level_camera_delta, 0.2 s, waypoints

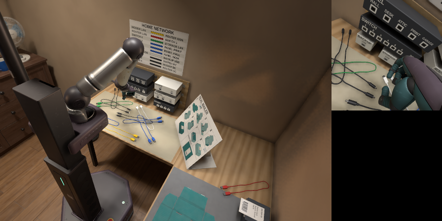R -218 850 1128, -13 99 6, 41 0 91, 10, tips 17 29 106, 18 65 108, 6 43 75, -10 40 66, -21 39 60. Base. Camera 997, 6 64 76, 100 -9 0

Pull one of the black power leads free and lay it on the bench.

R499571499500499500499t500501500i499500500m500500500r500500500l500500500 B500500500
